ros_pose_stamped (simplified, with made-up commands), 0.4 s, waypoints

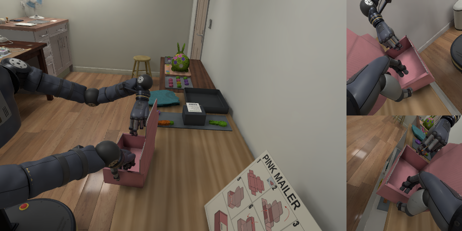R 548 -82 838, 1 5 -100, 20 98 5, 27, tips 15 25 124, 23 68 126, 6 68 125, -10 40 66, -21 39 59. L 582 139 881, -1 -5 -100, 12 99 -5, 36, tips 15 -21 124, 24 -71 125, 6 -72 125, -10 -40 66, -21 -39 60. Base. Camera 670 -665 1428, 8 86 -50, 100 -4 8
right_pose: {position: {x: 0.5483, y: -0.0819, z: 0.8380}, orientation: {x: 0.098, y: 0.995, z: 0.026, w: 0.005}}
right_gripper: {position: 0.0272}
right_thumb: {thumb_x: 0.0146, thumb_y: 0.0254, thumb_z: 0.1242}
right_index: {index_x: 0.0234, index_y: 0.0677, index_z: 0.1255}
right_middle: {middle_x: 0.0063, middle_y: 0.0676, middle_z: 0.1251}
right_ring: {ring_x: -0.0100, ring_y: 0.0405, ring_z: 0.0664}
right_little: {little_x: -0.0211, little_y: 0.0387, little_z: 0.0592}
left_pose: {position: {x: 0.5824, y: 0.1391, z: 0.8806}, orientation: {x: -0.060, y: -0.998, z: 0.025, w: 0.005}}
left_gripper: {position: 0.0358}
left_thumb: {thumb_x: 0.0152, thumb_y: -0.0211, thumb_z: 0.1244}
left_index: {index_x: 0.0239, index_y: -0.0714, index_z: 0.1254}
left_middle: {middle_x: 0.0065, middle_y: -0.0724, middle_z: 0.1253}
left_ring: {ring_x: -0.0095, ring_y: -0.0405, ring_z: 0.0658}
left_little: {little_x: -0.0209, little_y: -0.0390, little_z: 0.0597}
base: {forward: 0.0000, left: 0.0000, turn_left: 0.000}

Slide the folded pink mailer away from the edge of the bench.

right_pose: {position: {x: 0.5468, y: -0.0802, z: 0.8384}, orientation: {x: 0.098, y: 0.995, z: 0.026, w: 0.004}}
right_gripper: {position: 0.0273}
right_thumb: {thumb_x: 0.0148, thumb_y: 0.0258, thumb_z: 0.1242}
right_index: {index_x: 0.0234, index_y: 0.0678, index_z: 0.1255}
right_middle: {middle_x: 0.0062, middle_y: 0.0677, middle_z: 0.1251}
right_ring: {ring_x: -0.0101, ring_y: 0.0405, ring_z: 0.0663}
right_little: {little_x: -0.0208, little_y: 0.0388, little_z: 0.0592}
left_pose: {position: {x: 0.5819, y: 0.1406, z: 0.8808}, orientation: {x: -0.060, y: -0.998, z: 0.025, w: 0.006}}
left_gripper: {position: 0.0331}
left_thumb: {thumb_x: 0.0152, thumb_y: -0.0223, thumb_z: 0.1240}
left_index: {index_x: 0.0234, index_y: -0.0701, index_z: 0.1249}
left_middle: {middle_x: 0.0065, middle_y: -0.0720, middle_z: 0.1253}
left_ring: {ring_x: -0.0097, ring_y: -0.0404, ring_z: 0.0663}
left_little: {little_x: -0.0208, little_y: -0.0391, little_z: 0.0587}
base: {forward: 0.0000, left: 0.0000, turn_left: -0.001}
